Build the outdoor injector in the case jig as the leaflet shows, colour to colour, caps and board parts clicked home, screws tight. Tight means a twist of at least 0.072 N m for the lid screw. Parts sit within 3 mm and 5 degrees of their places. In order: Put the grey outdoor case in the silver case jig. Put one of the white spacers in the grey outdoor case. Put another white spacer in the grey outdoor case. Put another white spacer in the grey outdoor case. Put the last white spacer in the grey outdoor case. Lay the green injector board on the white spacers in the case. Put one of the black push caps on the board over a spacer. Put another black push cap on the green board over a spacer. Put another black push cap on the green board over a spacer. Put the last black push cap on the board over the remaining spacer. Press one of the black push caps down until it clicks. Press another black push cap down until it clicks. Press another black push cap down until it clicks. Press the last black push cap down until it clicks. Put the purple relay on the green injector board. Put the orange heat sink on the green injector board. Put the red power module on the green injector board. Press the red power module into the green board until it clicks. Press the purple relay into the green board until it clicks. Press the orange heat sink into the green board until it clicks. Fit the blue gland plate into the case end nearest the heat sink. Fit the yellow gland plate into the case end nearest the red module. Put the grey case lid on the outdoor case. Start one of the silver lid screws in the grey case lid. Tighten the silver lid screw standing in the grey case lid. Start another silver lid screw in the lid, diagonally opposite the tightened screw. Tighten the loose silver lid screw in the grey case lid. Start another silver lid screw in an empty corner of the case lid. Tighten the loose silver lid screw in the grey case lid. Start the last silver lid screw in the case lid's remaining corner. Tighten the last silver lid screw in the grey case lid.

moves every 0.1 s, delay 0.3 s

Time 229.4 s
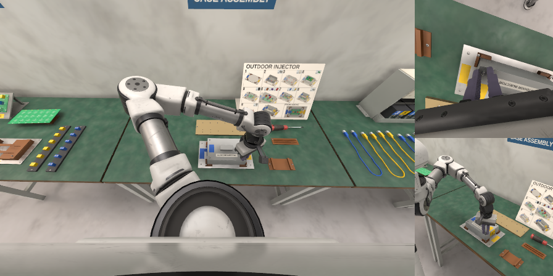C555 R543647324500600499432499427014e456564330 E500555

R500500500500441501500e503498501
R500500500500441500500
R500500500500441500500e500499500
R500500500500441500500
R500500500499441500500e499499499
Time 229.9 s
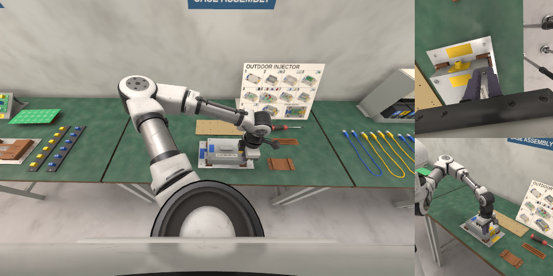C555 R543647324500600499519499402014e456565330 E500555

R500500500499441500500
R500499500500441500500
R500499500500441501500e501499501
R500500500500441500500
R500500500500441500500e501498500
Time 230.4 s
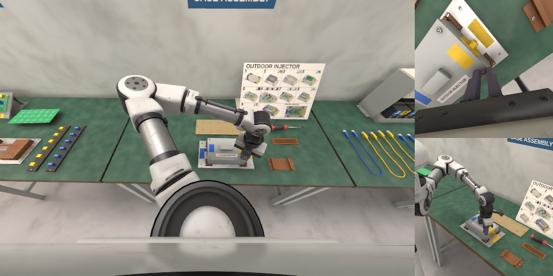C555 R543646324500600499597500477014e456565329 E500555

R500500500500445500494
R500500500499461500500
R500500500500482500500
R500500500500514500500e501497500
R500500500500542500500
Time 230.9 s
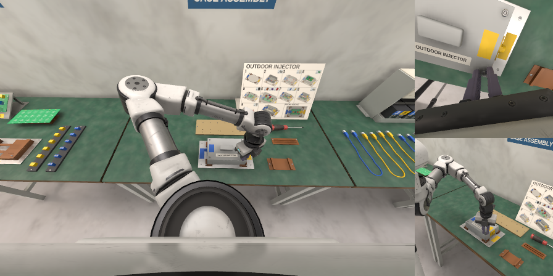C555 R543647324500600500579500562014e456565330 E500555

R500500499500556500497e500499500
R500500499500559500500
R500500499500559500500e500499500
R500500499500559500500
R500500499500559500500e500498500
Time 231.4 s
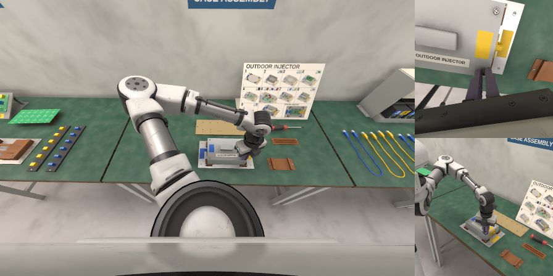C555 R543647324500600500600500506008e456565330 E500555

R500500499500559500500
R500500499500559500500e499498500
R500500499500559500500
R500500499500559500500e499498500
R500500499500559500500
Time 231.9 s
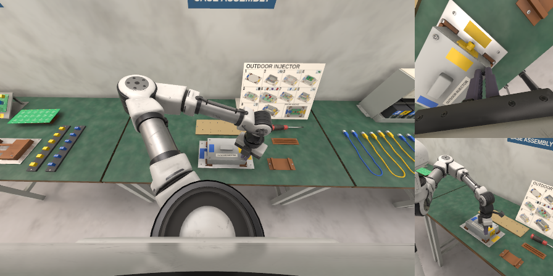C555 R543647324500600500564500423008e456565330 E500555

R500500500500559500500e499498500
R500500500500559500500
R500500500500559500500e499499500
R500500500500559500500
R500500500500559500500e499499500
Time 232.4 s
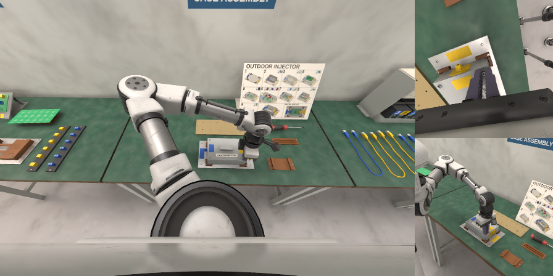C555 R544647324500600499465499406008e456565330 E500555

R500500500500559499500
R500500500500559499500e501500500
R500500500500559500500
R500500500501559500500e500497500
R500500500500559499500
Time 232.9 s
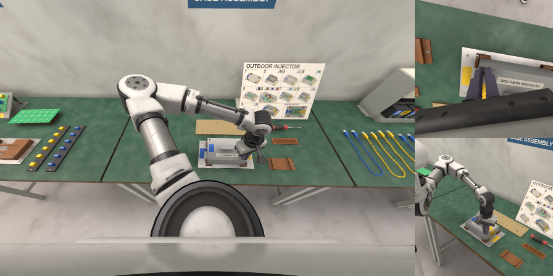C555 R543646324500600499401500483008e456565330 E500555

R500500500500559499500e499499499
R500500500500556500506
R500500500500540500500
R500500500500522500500
hold
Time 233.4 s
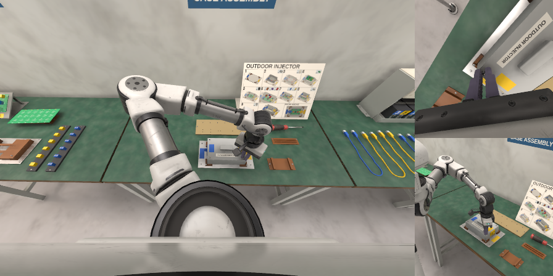C555 R543647324500600499436501577008e456565330 E500555

R500500500500502500500
hold
hold
hold
hold
R500500500500477500500e501499500
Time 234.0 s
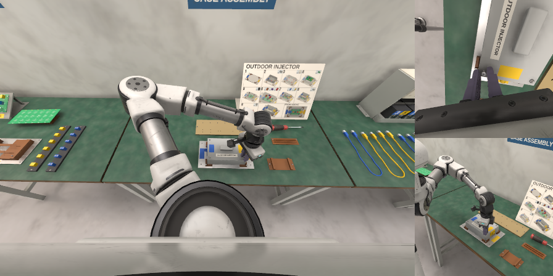C555 R543647324499600499460501592014e456565330 E500555

R500500500500454500500
R500500500500442500500e499498499
R500500500500441500500
R500500500500441500500e502499500
R500500500500441500500
R500500500500441500500e501499500
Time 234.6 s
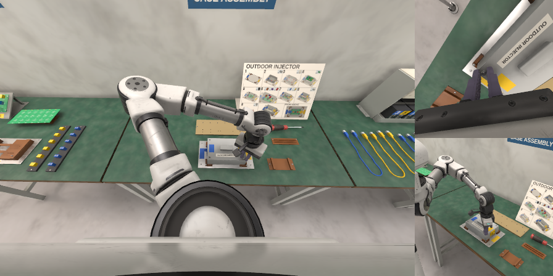C555 R543646324500600499409500542014e456564329 E500555

R500500500499441501500
R500500500499441501500e500497500
R500500500500441500500
R500500499500441500500
R500499499500441500500e500500500
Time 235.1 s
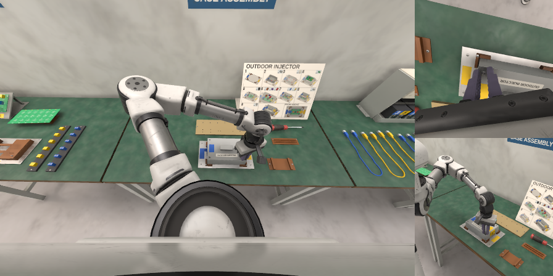C555 R543647324500600499418499443014e456565330 E500555

R500500500500441501500
R500500501500441501500e501498501
R500500500499441500500
R500500500500441500500e500499500
R500500500500441500500
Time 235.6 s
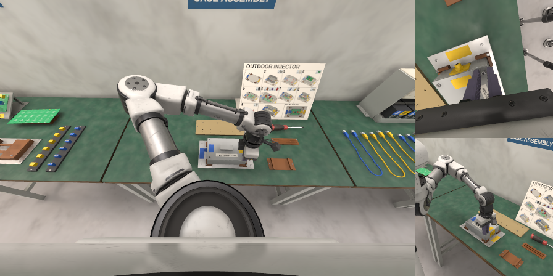C555 R543647324500600499519499402014e456565330 E500555

R500500500500441500500e502499500
R500500500500441500500
R500500500500441500500e501498500
R500500500499441500500
R500500500499441500500e501500500
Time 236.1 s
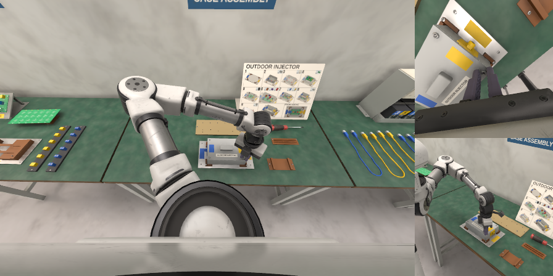C555 R543647324500600500594500467014e456565330 E500555

R500500500500441500500
R500500500500445500494e502499500
R500500500500461500500
R500500500500482500500
R500500500500515500500
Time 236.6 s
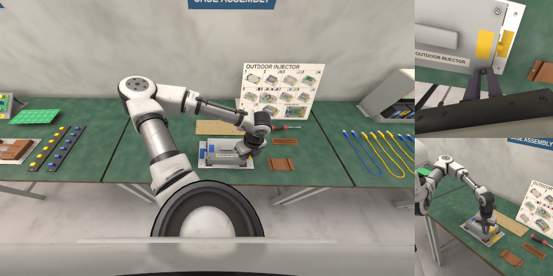C555 R543647324500600500583500556014e456565330 E500555

R500500500500542500497e501500500
R500500500500556500500
R500500500500559500500e501499500
R500500500500559500500
R500500500500559500500e500498500
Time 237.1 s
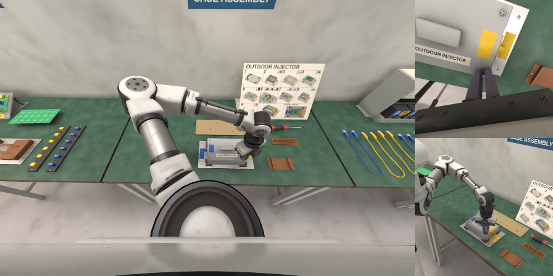C555 R543647324500600500596500527008e456565330 E500555

R500500500500559500500
R500500500500559500500e500498500
R500500500500559499500
R500500500500559499500e499499499
R500500500500559500500
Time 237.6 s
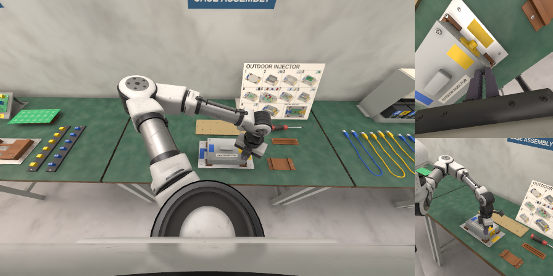C555 R543647324500600499571500430008e456565330 E500555

R500500500501559500500e500498500
R500500500500559500500
R500500500500559500500e501499501
R500500500500559500500
R500500500500559499500e498497499
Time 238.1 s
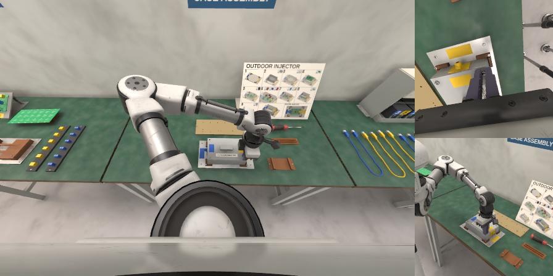C555 R543646324500600499475499403008e456565330 E500555

R500500500500559499500
R500500500500559499500
R500500500501559500500e501500501
R500500500501559499500
R500500500500559499500e499497499
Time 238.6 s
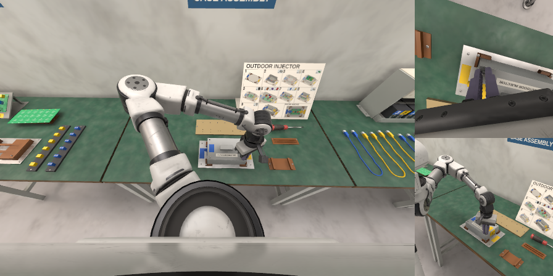C555 R543647324500600499404499473008e456565330 E500555

R500500500500559500500
R500500500500559500500e500497500
R500500500500556500506
R500500500500540500500
hold
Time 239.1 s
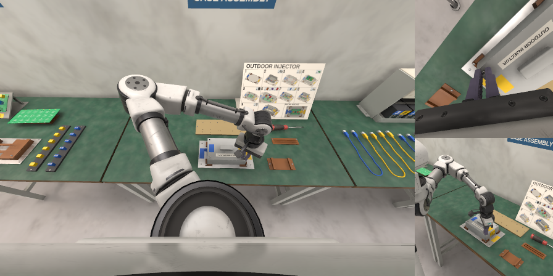C555 R543647324500600499436500577008e456564330 E500555

R500500500500485500500
R500500500500458500500e500499500
R500500500500444500500
R500500500500441500500e499497499
R500500500500440500500
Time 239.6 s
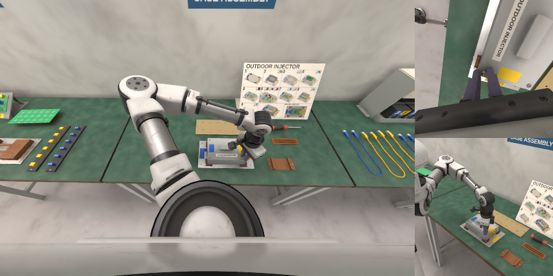C555 R543647324499600499435500576014e456565330 E500555

R500499500500441500500
R500499499500441500500e500500500
R500500500500441501500
R500501500499441501500e501498501
R500501500499441500500
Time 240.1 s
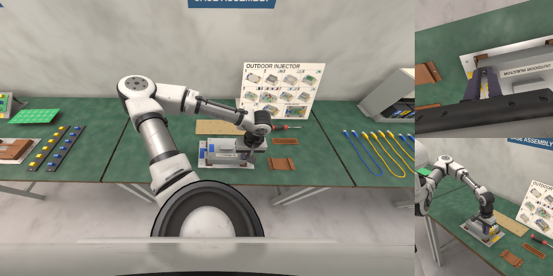C555 R543646324500600499402500481014e456565329 E500555

R500500500500441500500e498498499
R500499500500441500500
R500499500500441501500
R500500500500441501500e501499501
R500501500500441500500
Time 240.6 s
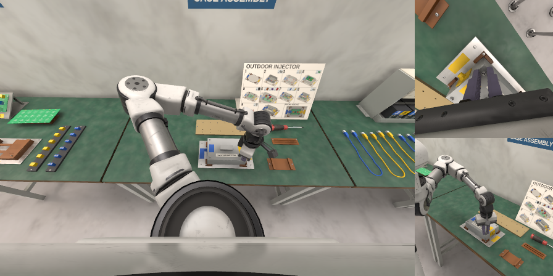C555 R543646324500600499467499406014e456564329 E500555

R500500500500441500500e500499500
R500500500499441500500
R500500500499441500500e502499500
R500500500500441500500
R500499500500441501500e500497500
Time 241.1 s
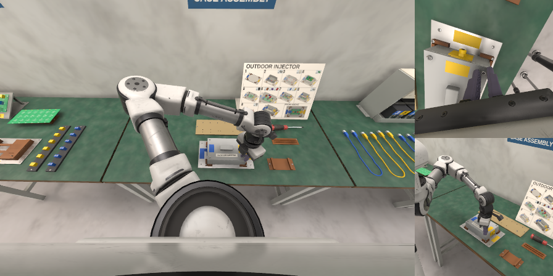C555 R543647324500600499565499424014e456565330 E500555

R500500500500441500500
R500500500500441500500e500499500
R500500500500441500500
R500500500499445500494e501499500
R500500500499461500500
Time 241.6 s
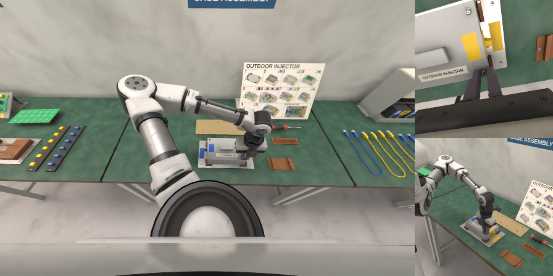C555 R543647324500600500598500519014e456565329 E500555

R500500500500478500500
R500500500
R500500500500498500500
R500500500500500500497
hold
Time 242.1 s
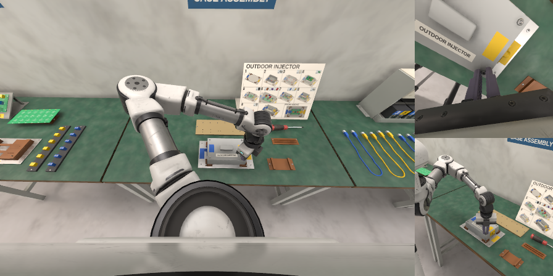C555 R543647324500600500571500571008e456565330 E500555

hold
hold
R500500500500523500500
R500500500500546500500e500500500
R500500500500558500500
R500500500500559500500e500497500
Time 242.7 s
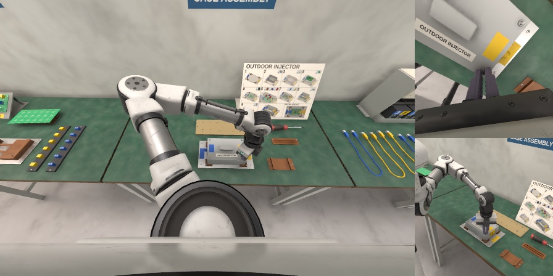C555 R543647324500600499584500555007e456565330 E500555

R500500500500559500500
R500500500500559500500e499498500
R500500500500559500500
R500500500500559499500e501501500
R500500500500559499500
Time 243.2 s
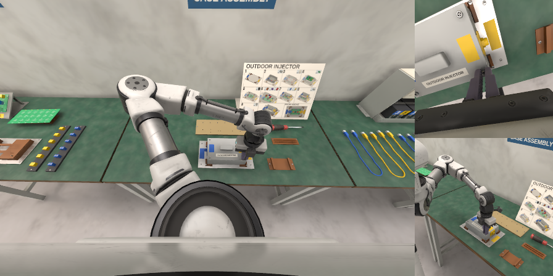C555 R543646324500600499594500465007e456565330 E500555

R500500500501559499500e499498499
R500500500501559500500
R500501500500559500500e500497500
R500501500500559500500
R500500500500559500500
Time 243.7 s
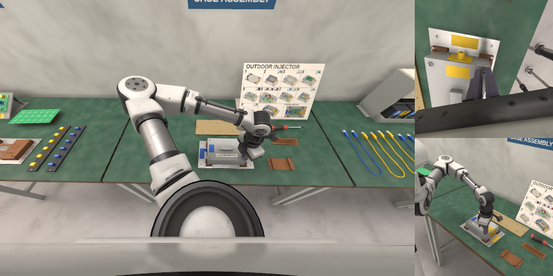C555 R543646324500600499517499401007e456565329 E500555

R500501500500559500500e501500501
R500501499500559499500
R500501499500559499500e501500500
R500500500500559499500
R500501499500559500500e502499501
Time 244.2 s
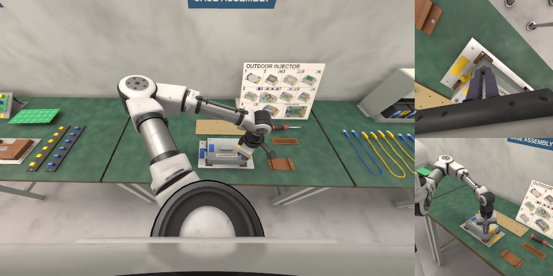C555 R543647325500600499417499444007e456565330 E500555

R500501500501559500500
R500501499500559499500e500497499
R500501499500559499500
R500501499500559500500
R500501500500556500507e501502501
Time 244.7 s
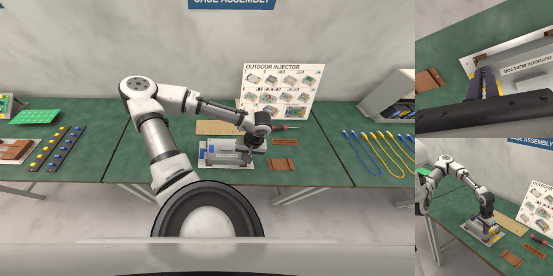C555 R543647324500600499410500544007e456564330 E500555

R500501500500540500500
hold
R500500500499485500500
R500500499499458500500e499499499
R500500500500444500500
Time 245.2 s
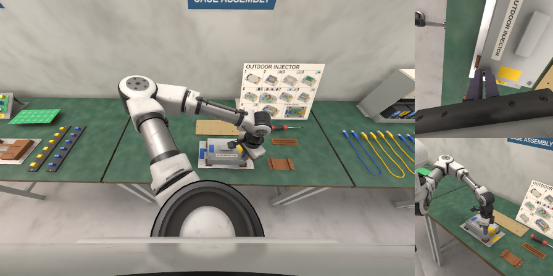C555 R543647325500600500457500590007e456565330 E500555

R500500500500441500500e499498499
R500500500500441500500
R500500500500441501500
R500500500500441501500e500499501
R500500500500441500500
